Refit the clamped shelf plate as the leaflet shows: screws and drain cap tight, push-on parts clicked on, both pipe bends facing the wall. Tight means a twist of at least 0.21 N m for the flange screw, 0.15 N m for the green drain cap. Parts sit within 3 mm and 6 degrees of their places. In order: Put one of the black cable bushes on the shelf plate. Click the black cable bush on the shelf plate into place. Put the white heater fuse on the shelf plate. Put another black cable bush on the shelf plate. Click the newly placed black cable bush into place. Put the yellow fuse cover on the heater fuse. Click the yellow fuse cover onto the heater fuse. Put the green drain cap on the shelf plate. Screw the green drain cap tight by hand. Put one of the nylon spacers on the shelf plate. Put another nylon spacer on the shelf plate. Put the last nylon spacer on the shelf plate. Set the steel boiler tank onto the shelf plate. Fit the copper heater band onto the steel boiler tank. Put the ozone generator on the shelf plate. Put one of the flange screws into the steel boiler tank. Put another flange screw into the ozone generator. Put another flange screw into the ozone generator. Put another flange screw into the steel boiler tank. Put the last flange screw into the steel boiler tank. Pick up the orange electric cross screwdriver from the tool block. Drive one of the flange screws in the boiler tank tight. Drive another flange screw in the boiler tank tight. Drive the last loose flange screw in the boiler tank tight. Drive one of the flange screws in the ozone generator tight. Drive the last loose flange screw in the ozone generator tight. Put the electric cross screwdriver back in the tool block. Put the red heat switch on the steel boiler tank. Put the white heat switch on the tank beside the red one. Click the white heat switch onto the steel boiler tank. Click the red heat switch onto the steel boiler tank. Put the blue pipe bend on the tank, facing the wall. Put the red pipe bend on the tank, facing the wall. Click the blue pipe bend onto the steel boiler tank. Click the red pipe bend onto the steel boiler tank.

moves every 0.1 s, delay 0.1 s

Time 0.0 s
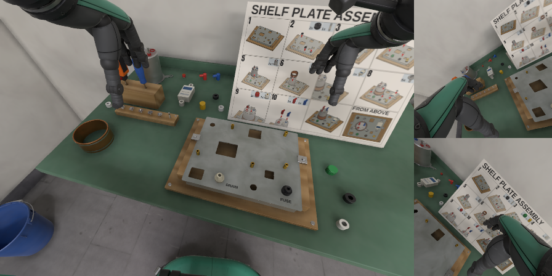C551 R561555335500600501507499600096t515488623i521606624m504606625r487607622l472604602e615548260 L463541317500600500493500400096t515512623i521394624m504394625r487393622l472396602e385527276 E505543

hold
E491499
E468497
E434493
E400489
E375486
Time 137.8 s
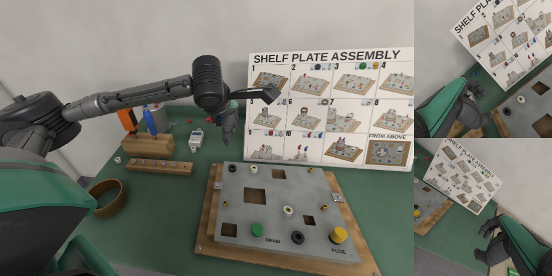C540 R618540258501600500523500597031t515524624i524570626m506570625r490540566l478539559e608531161 L503573345500600501476501403036t515479625i524428625m506428625r490460566l478460559e413540319 E534533

L458469510500491500500
L453478511500491500500
L450487512500492501500
L448494512500492501500
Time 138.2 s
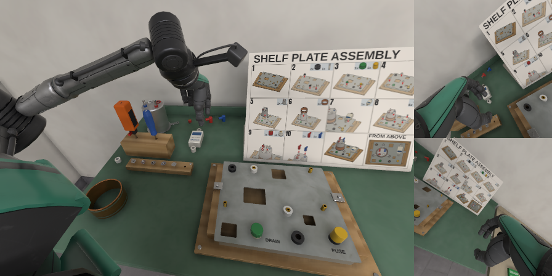C540 R618540258501600500523500597031t515524624i524570626m506570625r490540566l478539559e608531161 L486560349500600500489500401036t515479625i524428625m506428625r490460566l478460559e402535311 E534533

L448498513500492500500
L448499513500492500500e471494461
L447499512500492500500e477497462
L447499512500492500500
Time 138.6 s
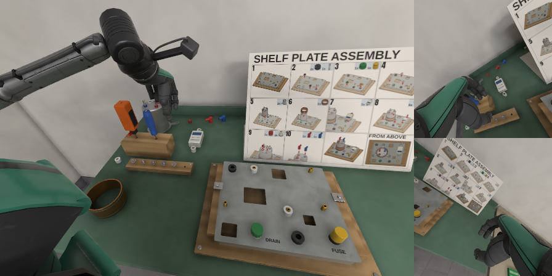C540 R618540258501600500523500597031t515524624i524570626m506570625r490540566l478539559e608531161 L464558354500600500501500400036t515479625i524428625m506428625r490460566l478460559e389531295 E534533

L447501512500492500500
L447500513500491500500
L448500513500491501500
L448500513500492501500
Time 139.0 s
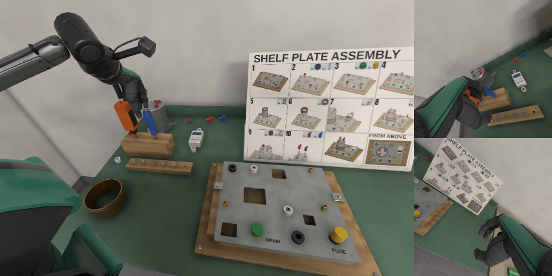C540 R618539258501600500523500597031t515524624i524570626m506570625r490540566l478539559e608531161 L441558359501600500513500401036t515479625i524428625m506428625r490460566l478460559e382529280 E534533

L448500512500492500500e494500478
L447500512500492500500e496502483
L447500513501492500500e497501486
L450507512501492501500e498500488
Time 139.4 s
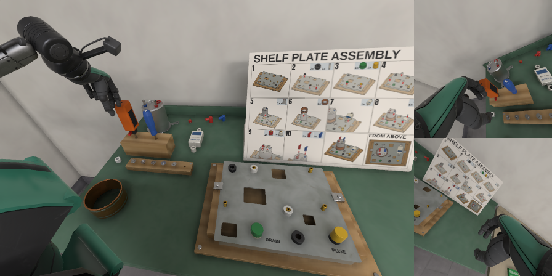C540 R618539258501600500523500597031t515524624i524570626m506570625r490540566l478539559e608531161 L419558364501600500525499403036t515479625i524428625m506428625r490460566l478460559e379529271 E534533

L454518511500492501500e498500490
L464531509500493500500e499501493
L478542506e499501493
L490551502e499502494
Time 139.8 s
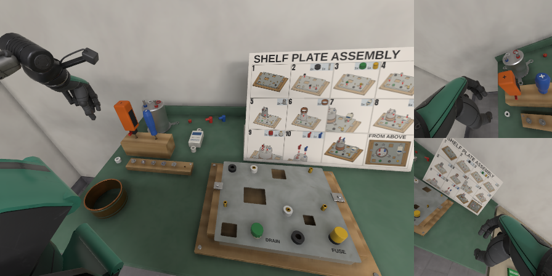C540 R618539258501600500523500597031t515524624i524570626m506570625r490540566l478539559e608531161 L400566368501600500535499406036t515479625i524428625m506428625r490460566l478460559e379529267 E534533

L498553500
L501553500
L501554500
L501550500
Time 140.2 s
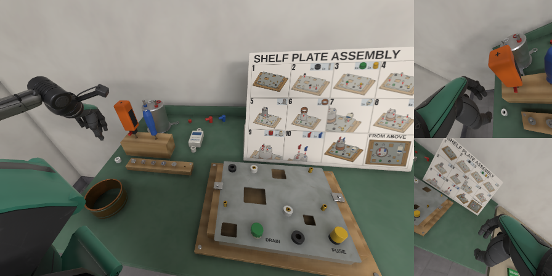C540 R618539258501600500523500597031t515524624i524570626m506570625r490540566l478539559e608531161 L397588369501600500536500407036t515479625i524428625m506428625r490460566l478460559e378530266 E534533

L500545500e501506509
L500536500
L500525500
L500514500
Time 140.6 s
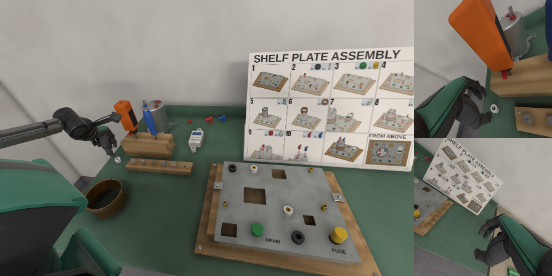C540 R618539258501600500523500597031t515524624i524570626m506570625r490540566l478539559e608531161 L397607369501600500536500407036t515479625i524428625m506428625r490460566l478460559e379531270 E534533

hold
hold
hold
hold
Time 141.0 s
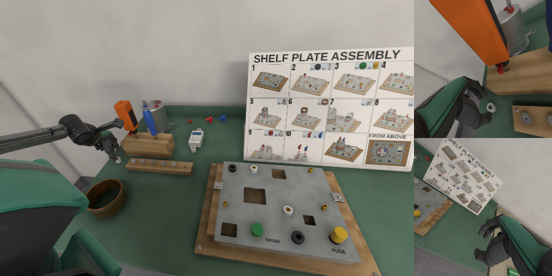C540 R618539258501600500524500597031t515524624i524570626m506570625r490540566l478539559e608531161 L397611369501600500536500407036t515479625i524428625m506428625r490460566l478460559e379532271 E534533

L500508499500500501500
L501515498
L501516499
L500512500
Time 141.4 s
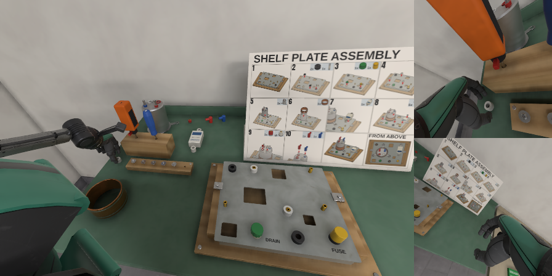C540 R618539258501600500523500597031t515524624i524570626m506570625r490540566l478539559e608531161 L398615369500600501536500407036t515479625i524428625m506428625r490460566l478460559e380532273 E534533

L499507499
hold
hold
Lt500496500i500503500m500503500
Lt500494500i500505500m500505500
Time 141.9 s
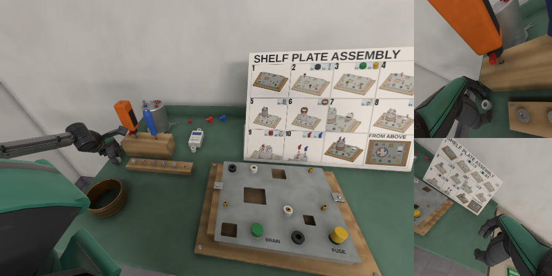C540 R618539258501600500524500597031t515524624i524570626m506570625r490540566l478539559e608531161 L397617369500600501536501407036t515479625i524428625m506428625r490460566l478460559e380532274 E534533

Lt500494500i500505500m500505500
Lt500495500i500505500m500505500
Lt500495500i500505500m500505500
Lt500496500i500505500m500505500
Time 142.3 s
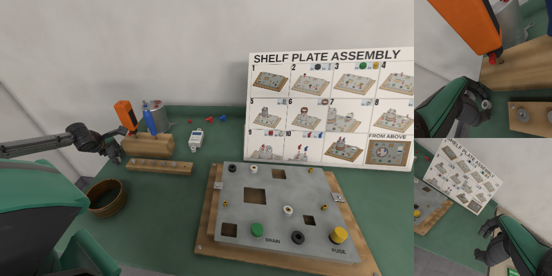C540 R618539258501600499523500597031t515524624i524570626m506570625r490540566l478539559e608531161 L397617369500600500536500407024t515472625i524433625m506433625r490460566l478460559e380532274 E534533

Lt500496500i500505500m500505500
Lt500495500m500505500
Lt500500499i500500499m500505500
Lt500496499i500503499m500501499
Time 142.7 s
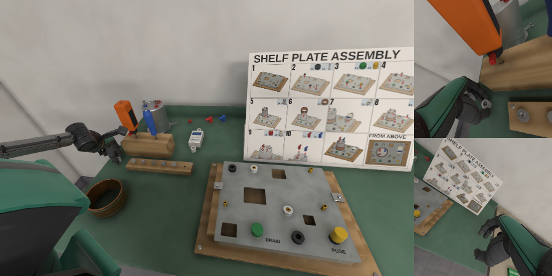C540 R618539258501600500523500597031t515524624i524570626m506570625r490540566l478539559e608531161 L397617369500600501536501407015t515469625i524438626m506439626r490460566l478460559e380532274 E534533

Lt501490497i499505499m500503498r500500499l501500499
Lt501486496i499507498m500504497r500500497l501500497
Lt501489497i499506498m500504498
Lr500500497l501500498
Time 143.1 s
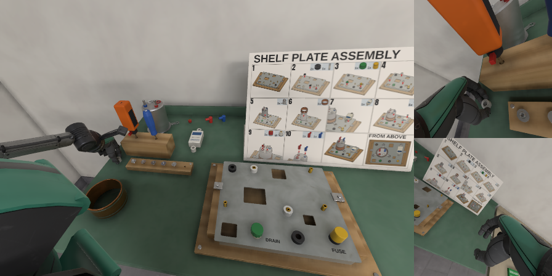C540 R618539258501600499523500597031t515524624i524570626m506570625r490540566l478539559e608531161 L397617369500600500536500407014t515468624i524438626m506440625r490460565l479460558e380532274 E534533

Lr500500497l500500498
Ll500500498
Lt501489497r500500497l500500498
L500498500l500499498
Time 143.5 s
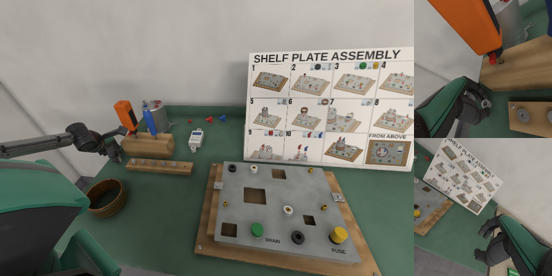C540 R618539258501600499523500597031t515524624i524570626m506570625r490540566l478539559e608531161 L397617369500600500536500407014t515468624i524438625m506440625r490460561l479460555e380532274 E534533

L501488500m500504498r500499497l500499498
L503479498500502500500i499506498l500499498
L510477494500507500500t501488496r500499498l500499498e497497486
L518481489500514500500i499507498m500505498e497496484
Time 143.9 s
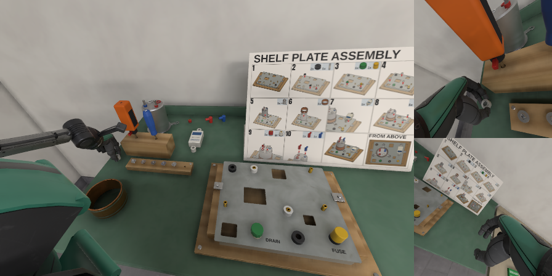C540 R618539258501600499523500597031t515524624i524570626m506570625r490540566l478539559e608531161 L398613368500600500535500406013t515468624i524438625m506440625r490459558l478459552e379531272 E534533

L524483487500518500500r499499499e498495485
L526484486499519500500t501487496e498493486
L527484486499519500500r499499499e499493488
L526485485500519500500i498508498r500499499e499493488
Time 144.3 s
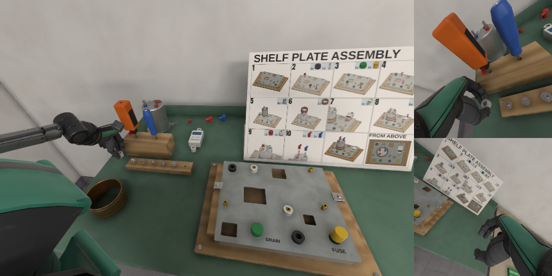C540 R618539258501600499523500597031t515524624i524570626m506570625r490540566l478539559e608531161 L407605364499600500513500401013t515468624i524438625m506440625r490458557l478458551e378529266 E534533

L526487484500519500500t502487496
L527487485500519499500
L527490485499519499500
L528491485499519499500
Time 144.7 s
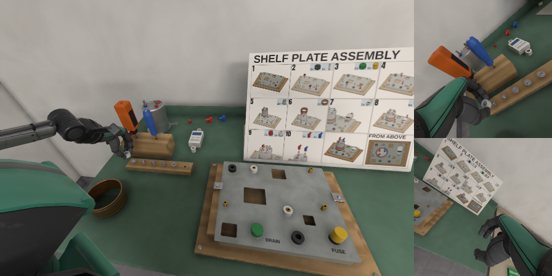C540 R618540258501600500523500597031t515524624i524570626m506570625r490540566l478539559e608531161 L419599357499600501485501401013t515468624i524438626m506440625r490457556l478458551e378526261 E534533

L528493484500519500500e500500496
L528494484500519500500e500502498
L528496484500519500500e500502501
L529498484499519499500e500502504
